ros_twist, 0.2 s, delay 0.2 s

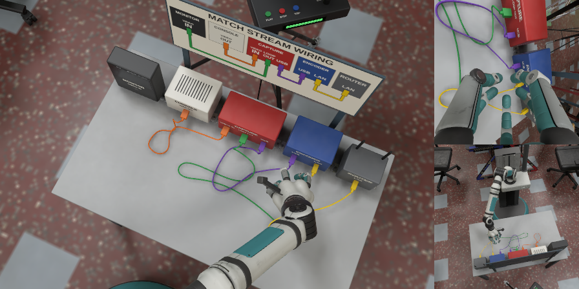R 726 -243 143, 52 18 -83, 44 -90 8, 36, tips 0 -26 147, 24 -8 147, 15 21 147, -15 21 146, -25 -8 147. Base. Camera 389 -180 1403, 27 13 -95, 42 -91 0

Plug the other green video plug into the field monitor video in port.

twist: {linear: {x: -0.047, y: -0.022, z: 0.002}, angular: {x: -0.86, y: 0.23, z: 1.28}}
gripper: {position: 0.036}
thumb: {thumb_x: 0.000, thumb_y: 0.000, thumb_z: 0.000}
index: {index_x: 0.000, index_y: 0.000, index_z: 0.000}
middle: {middle_x: 0.000, middle_y: 0.000, middle_z: 0.000}
ring: {ring_x: 0.000, ring_y: 0.000, ring_z: 0.000}
little: {little_x: 0.000, little_y: 0.000, little_z: 0.000}
cmd_vel: {linear: {x: 0.000, y: 0.000}, angular: {z: 0.00}}
